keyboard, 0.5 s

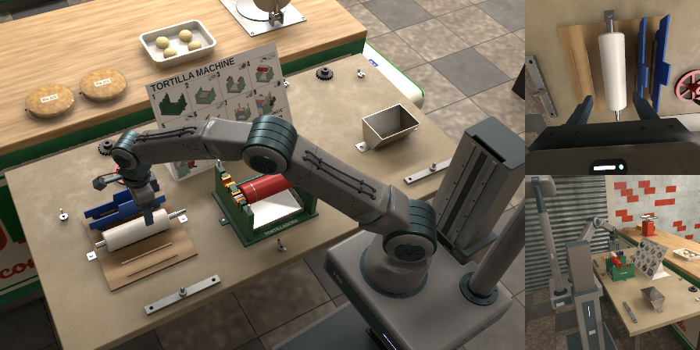R -262 1165 858, 1 100 -1, -49 1 87, 72. Base. Camera 2103, 3 76 65, 100 -4 0

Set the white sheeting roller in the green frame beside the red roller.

> a20 f22 s4
